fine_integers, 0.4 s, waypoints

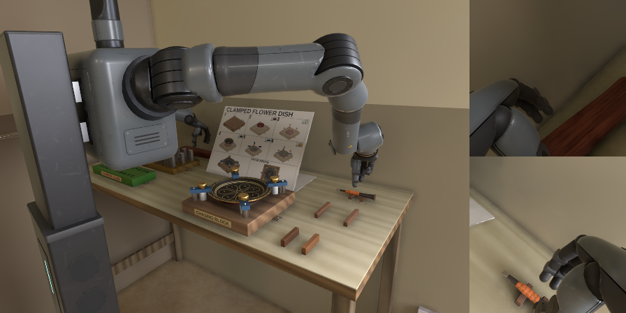R 692 -279 76, 7 13 -99, 94 33 11, 27, tips 17 25 123, 25 68 125, 6 68 125, -13 41 66. L 643 547 76, -1 14 -99, -99 -14 -1, 63, tips 17 -7 124, 27 -87 125, 6 -86 125, -13 -40 66. Base. Camera -226 -749 469, 62 73 -29, 75 -65 -4
69202,-27921,7637,-17981,-25454,-2253,2655,1658,2509,12315,2544,6807,12454,560,6820,12462,-1315,4063,6640,64289,54705,7589,-22898,19875,1505,6284,1680,-706,12352,2718,-8662,12494,560,-8619,12478,-1310,-4011,6645,0,0,0

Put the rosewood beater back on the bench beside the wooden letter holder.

66251,-28366,15445,-17954,-25433,-2302,2707,1668,2463,12326,2573,6867,12450,560,6883,12415,-1336,4074,6589,60425,54026,15547,-22914,19901,1516,6256,1673,-692,12344,2694,-8701,12492,560,-8613,12483,-1312,-4010,6655,-21,0,3
